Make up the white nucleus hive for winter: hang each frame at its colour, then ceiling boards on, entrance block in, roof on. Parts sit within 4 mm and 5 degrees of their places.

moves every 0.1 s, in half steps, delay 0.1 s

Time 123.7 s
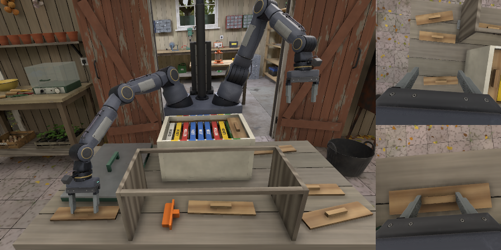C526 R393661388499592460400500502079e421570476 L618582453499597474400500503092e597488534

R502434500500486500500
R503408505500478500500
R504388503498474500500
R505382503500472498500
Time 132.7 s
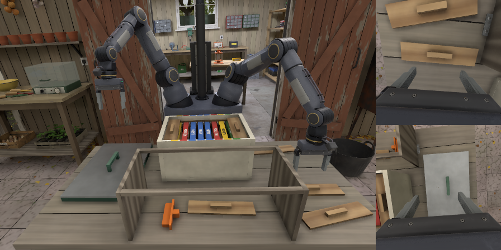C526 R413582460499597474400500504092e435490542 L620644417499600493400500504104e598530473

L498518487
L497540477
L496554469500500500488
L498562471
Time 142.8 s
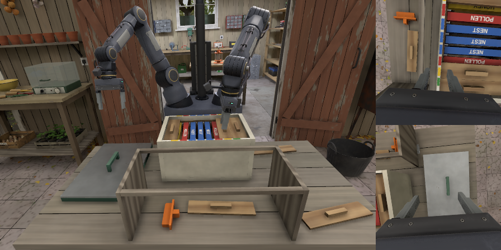C526 R412582460499597474400500504092e435490542 L532595427484599501506500600040e575501491

L481524394498502508500e466576426
L482536396498502508500
L484554407498500508500
L485570415498500508500
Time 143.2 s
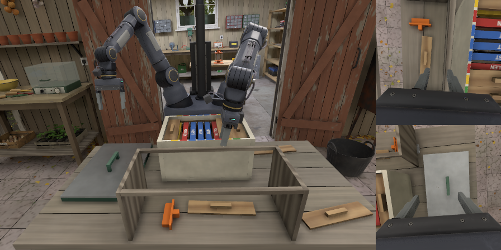C526 R412582460499597474400500504092e435490542 L528601405479598502508499600040e569516475

L487586434
L492596451497500504500
L494604468
L498608481498500502500
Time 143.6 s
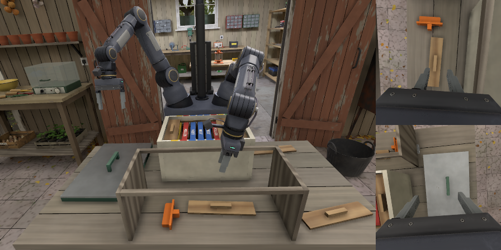C526 R412582460499597474400500504092e435490542 L525620392476597502508500600040e563538464

L500606492
L502592498
L502568502
L502542502
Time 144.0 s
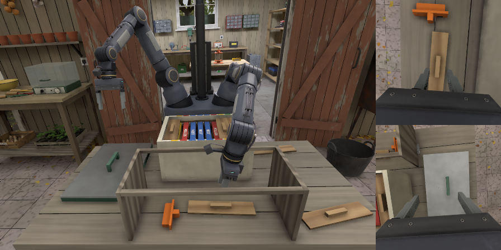C526 R412582460499597474400500504092e435490542 L525640391476597502508500600040e561553459

L502516500
hold
L502498502
hold
L502500502
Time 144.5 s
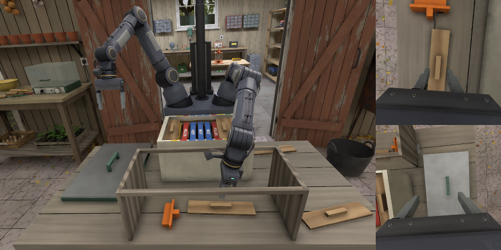C526 R412582460499597474400500504092e435490542 L525644391476597501508500600040e561557459

L502508502
L502520502
L502540502
L502556500500500500488
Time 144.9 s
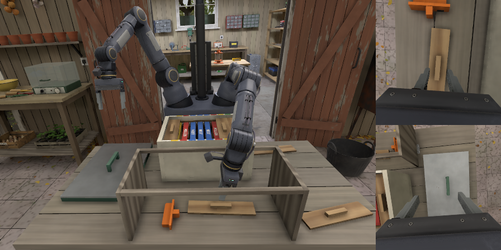C526 R412582460499597474400500504092e435490542 L525647391476597502508500600040e561558459

L502562502
L500554502
L500540502
L500526502
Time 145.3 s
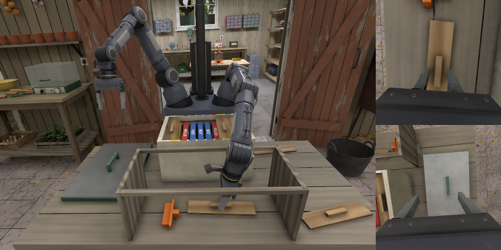C526 R412582460499597474400500504092e435490542 L525659391476597502508500600040e559569458

L500512502
hold
hold
L501498504500500500472
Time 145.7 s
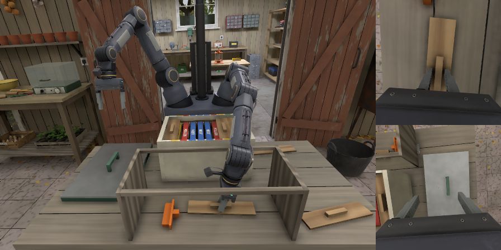C526 R412582460499597474400500504092e435490542 L524662390476597502508500600028e558573459

L502498502
hold
hold
hold
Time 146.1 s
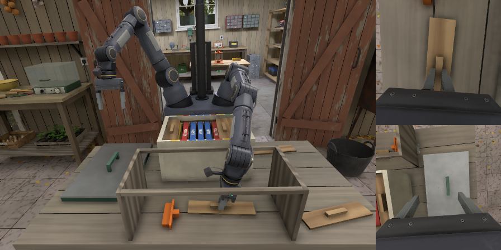C526 R412582460499597474400500504092e435490542 L524662390476597502508500600015e558573459

hold
hold
hold
L501498504
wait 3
L502486502
L502470502
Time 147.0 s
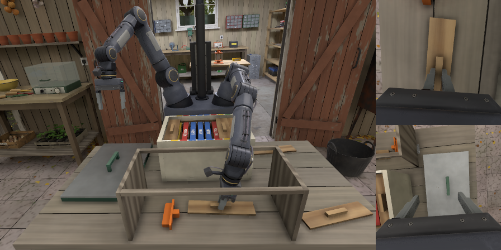C526 R412582460499597474400500504092e435490542 L524662391476597502508500600015e558572459

L502440500
L502416502
L502392502
L501388504
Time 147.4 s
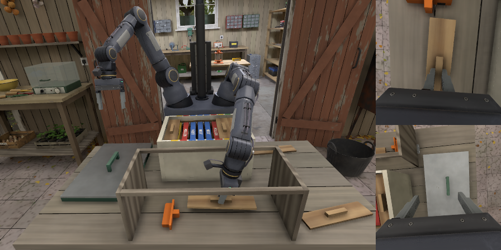C526 R412582460499597474400500504092e435490542 L524651390476597501508500600015e560562458

L500382502
L502384502502500500500
L501382504
L502386509500496500500
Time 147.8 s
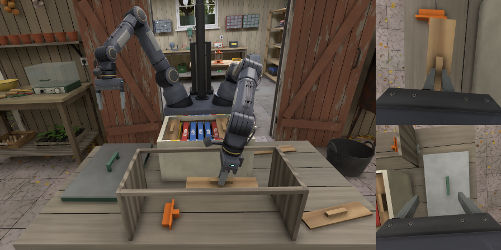C526 R412582460499597474400500504092e435490542 L524628390476597502508500600015e562547461

L500390518500490500500
L500396529500482500500
L499418543500474500500
L499444553500468498500
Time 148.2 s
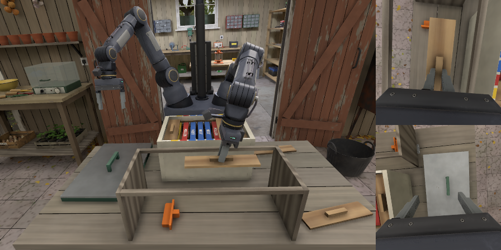C526 R412582460499597474400500504092e435490542 L524608393476597501503500600015e564532466

L500470559502464498500
L500486561500462500500
L502496562500462500500
L499498563500462498500e492444547
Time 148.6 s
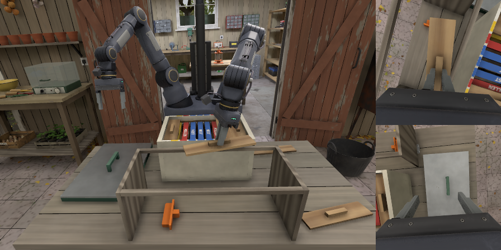C526 R412582460500597474400500504092e435490542 L524598405477597494476500597015e567515476

L499498563502462498500e486452546
L499500563502462498500
L502500562500462498500
L499498563500462498500
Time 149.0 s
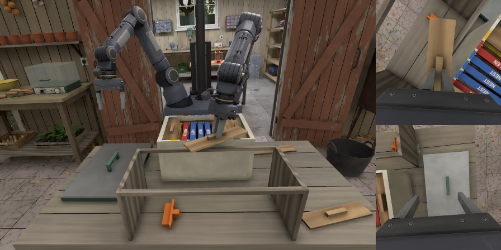C526 R412582460499597474400500504092e435490542 L523598416480597490454500589015e565505486

L499498565502460498500
L501500564502462500500
L501500564502460500500
L501500564500460498500
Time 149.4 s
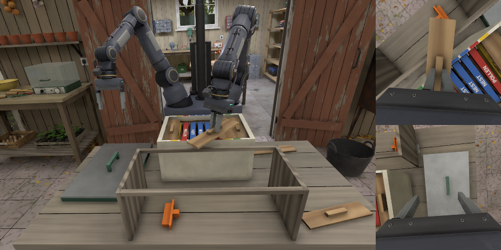C526 R412582460499597474400500504092e435490542 L523599430485598485429500570015e562497496

L499498563500462498500
L501500564502462498500
L501500564502462500500
L501500564502462500500
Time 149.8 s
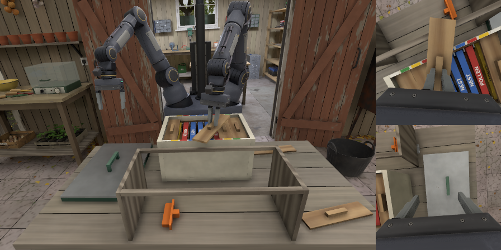C526 R412582461499597474400500504092e435490542 L523599443490598482412500548015e558492506

L501500567502460500500
L501504566502462498500
L499510565502464498500
L500512559502468500500
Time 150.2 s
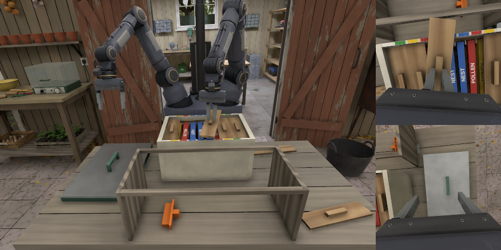C526 R412582460499597474400500504092e435490542 L523600456496598481402500522015e555489516

L501512545502476500500
L502508531500486500500
L503504515500494500500
L503500507
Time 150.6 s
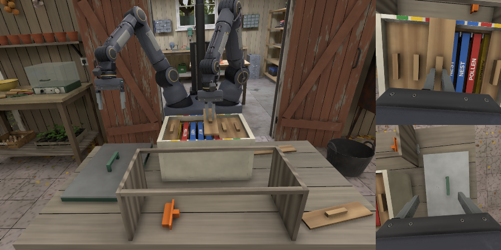C526 R412582460499597474400500504092e435490542 L522602465499598482400500505015e551488522

hold
hold
L502506502
L502516502
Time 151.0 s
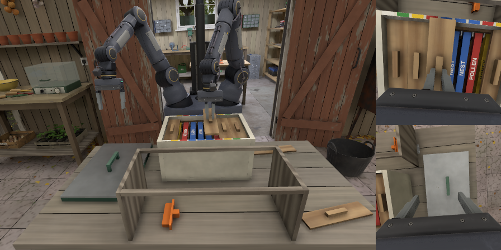C526 R412582460500597474400500503092e435490542 L522602465499598482400500503015e551488522

L502524500
L502526498
L502522498
L503518496498500500500
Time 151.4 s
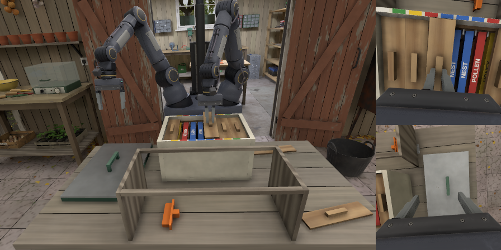C526 R412582460500597474400500504092e435490542 L522607465499598482400500504015e548489519

L503518496496500499500
L504518501494500501500
L504518503494500501500
L505516503494500501500
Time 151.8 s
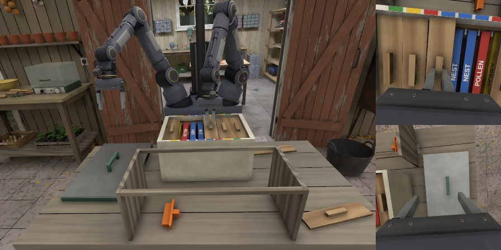C526 R412582460499597474400500504092e435490542 L523611464499598479400500504015e545490517

L505514503
L505512503496500501500
hold
hold
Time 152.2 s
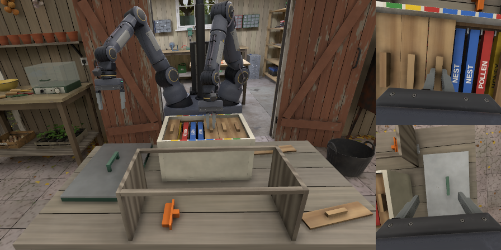C526 R412582460500597474400500504092e435490542 L523614465499597476400500504015e542491517

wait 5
R501498504 L502498502500500500513
R499498504500500502500
L502486502
R502498502 L502470500
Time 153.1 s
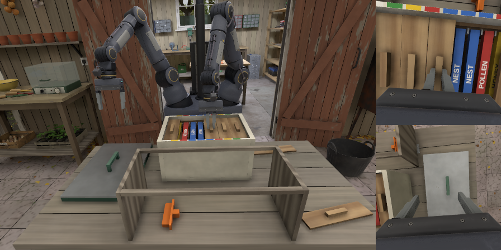C526 R412582461499597474400500504092e435490542 L523614465499597476400500504015e542491517

L502442500
L506422499500500500540
L516416491498500500540
L533426480498498500540
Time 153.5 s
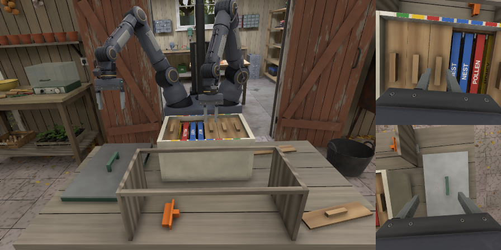C526 R412582461499597474400500504092e435490542 L523604464499597476400500504042e549488523

L555456460498496500540
L577478444496494499533
L593494433496494499500
L595498434494494501500
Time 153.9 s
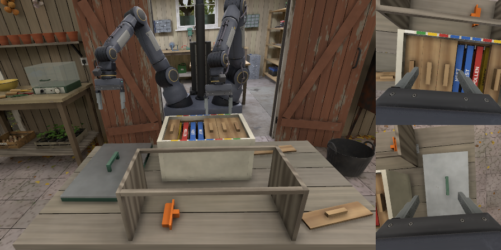C526 R412582461499597474400500504092e435490542 L533594457500597474400500501100e560485525

L596500432494494501500
L594498431494494499500
L598500430494494499500
L596500432494494499500
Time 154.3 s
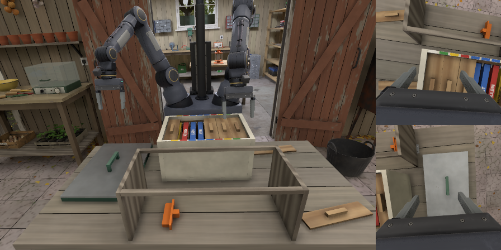C526 R412582461499597474400500503092e435490542 L550594445500596471400500498104e567487518

L598500432494492499500
L596500432496494499500
L596500430494494499500
L596500430494494499500
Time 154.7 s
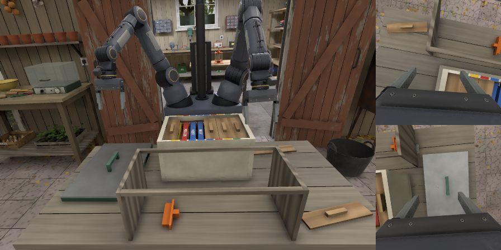C526 R412582461499597474400500504092e435490542 L572594428502595468400500493104e573490509

L596500432494494501500
L596500432494494501500
L593502433494494499500
L594506431494492499500
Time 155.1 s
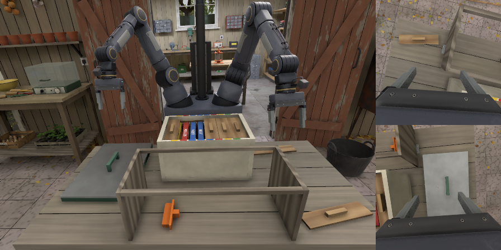C526 R412582461499597474400500503092e435490542 L589594416504594465401500489104e580496499

L593518433494492499500
L588532438494494499500
L583554445496496499500
L571572453496496499500
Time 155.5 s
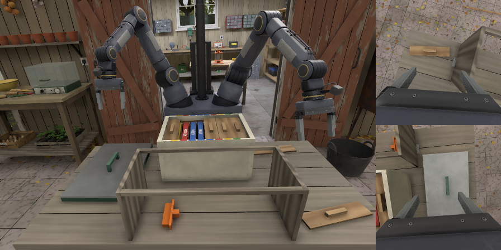C526 R412582461499597474400500503092e435490542 L611598400506592462401500484104e587506488

L556592465496496499500
L537602477
L522612490496498499500
L510610500
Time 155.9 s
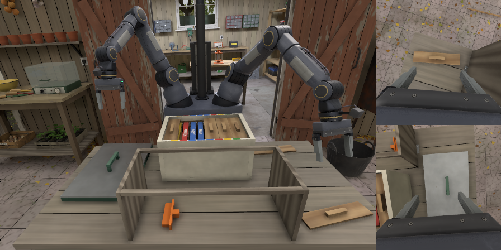C526 R412582461499597474400500503092e435490542 L622613392507592461402500482104e595520477

L503604507
L498594508
L497572505
L499544506
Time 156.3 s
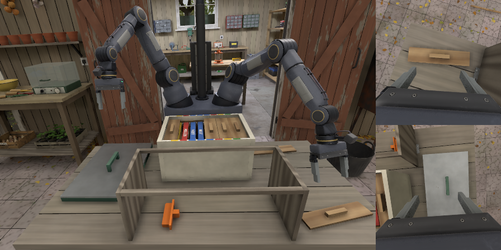C526 R412582461499597474400500504092e435490542 L624637392508591460402500481104e598533471

L499518504
hold
hold
R500500502
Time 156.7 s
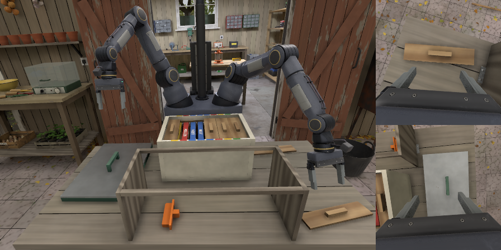C526 R412582461499597474400500504092e435490542 L624644393508591460402500481104e599536470

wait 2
L502506490
L505516476
L507536455
L509550436500498500488
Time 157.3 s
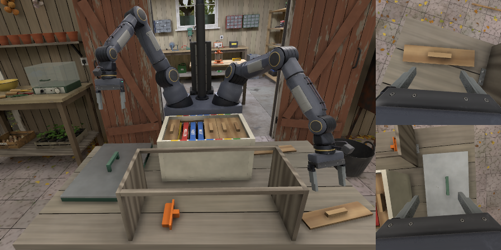C526 R412582461499597474400500504092e435490542 L624645390508591460402500481104e599539469

L509558436
L508556451
L505544475500500500500
L502532490
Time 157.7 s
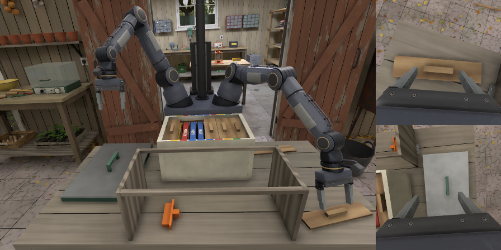C526 R412582461499597474400500503092e435490542 L626655379508591460402500480098e598560463

L500516498
hold
hold
L500498502500500500460
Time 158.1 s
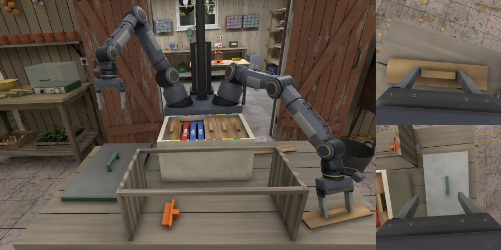C526 R412582461499597474400500504092e435490542 L626661377508591460402500480092e598567463

L500498502500500500460
L500498502500500500460
hold
L500498502500500500460
L500498502500500500490
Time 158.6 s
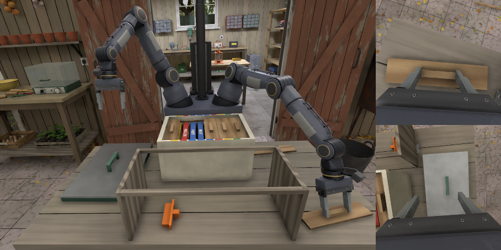C526 R412582461499597474400500504092e435490542 L626661377508592461402500480079e598567463

L500498502498500500490
L500498502498500500490
L500498502500500500500
hold
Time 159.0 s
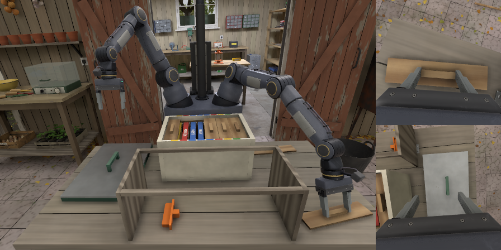C526 R412582461499597474400500504092e435490542 L626661377508591460402500480079e598567463

hold
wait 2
L502484502
L502466502500496500500
L502434500500490500500
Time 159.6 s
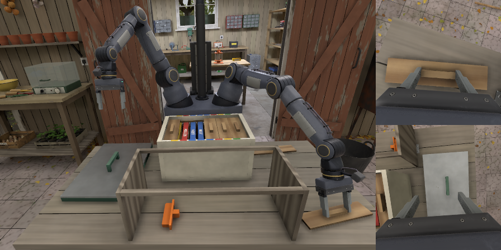C526 R412582461499597474400500504092e435490542 L626661377508592460402500480079e598566463

L502412502500482498500e472430496
L502390502500478498500e463418501
L499382504500474500500
L499376506500472500500
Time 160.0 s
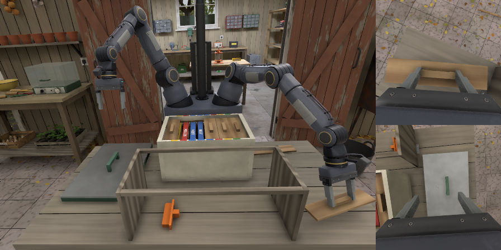C526 R412582461499597474400500504092e435490542 L627645377513591462405501470079e593553463

L494378509500472498500
L485384515500472498500
L472390525502470498500
L454396536502468498500
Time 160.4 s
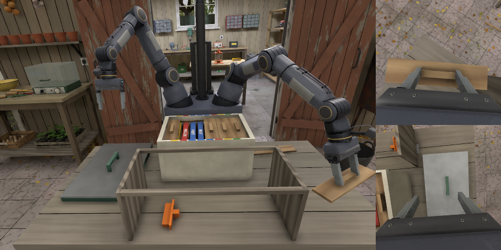C526 R412582461499597474400500504092e435490542 L626621378521591465412501452079e585536466

L440412545502470498500
L424430554500472498500
L414446562500472498500
L407468565502474500500
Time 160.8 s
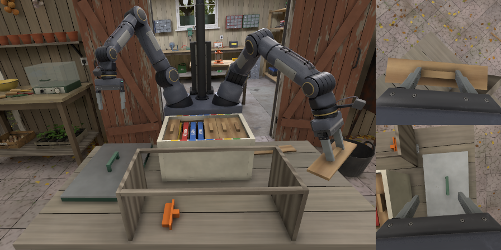C526 R412582461499597474400500504092e435490542 L614602387528591471425502434079e571520472

L402482568502478500500
L404494568502480498500
R502498502 L402498568502480498500
L402500570502480500500e415484546
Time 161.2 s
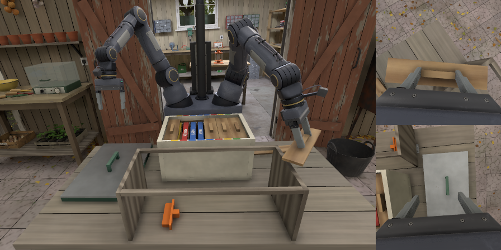C526 R412582461499597474400500504092e435490542 L595597400533591476437503422079e554511482

L402502568500482500500
L402502570500482500500
L402500568502482498500
L402500570502480500500
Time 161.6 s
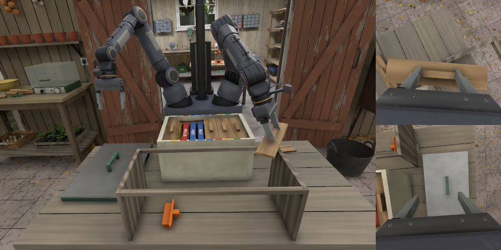C526 R412582461499597474400500504092e435490542 L574598413536591481448503415079e538507492

L404500568502482500500
L404500568502482500500
L402500568502482500500
L404500568502480500500
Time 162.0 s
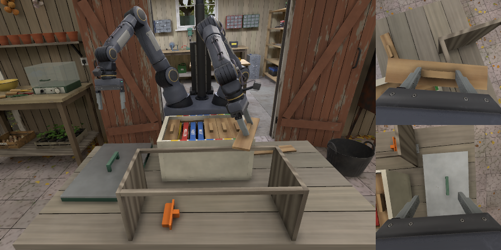C526 R412582461499597474400500504092e435490542 L554598427539591487460504409079e524507503

L405500566502482500500
L402500568500482500500
L404500568500482500500
L402500570502480500500
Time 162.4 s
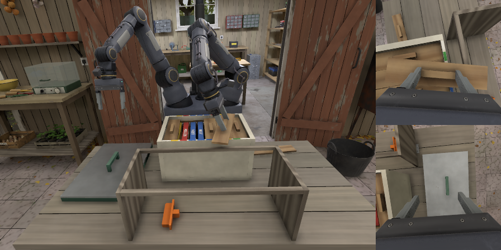C526 R412582461499597474400500504092e435490542 L533598440540591493472505404079e514509515

L404500568502480500500
L402504568502482500500
L404508568502484500500e463528541
L410510563502486500500
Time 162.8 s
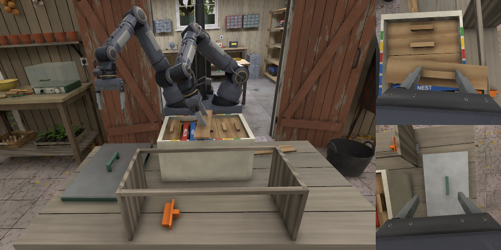C526 R412582461499597474400500504092e435490542 L513599454541591499486506401079e507513524

L421512555500486500500
L443510541500490502500
L466506528500494502500
L485502513
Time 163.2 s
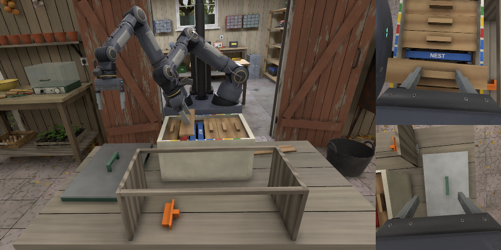C526 R412582461499597474400500504092e435490542 L496601465541591503495506400079e501518530

hold
hold
hold
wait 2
L504498501
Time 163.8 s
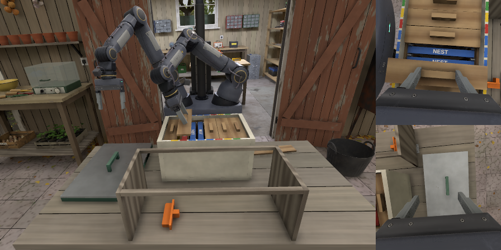C526 R412582461499597474400500504092e435490542 L494602467541591504496506400079e500519531

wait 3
L502510502
L502520502
L502526500
L502526498500498500500
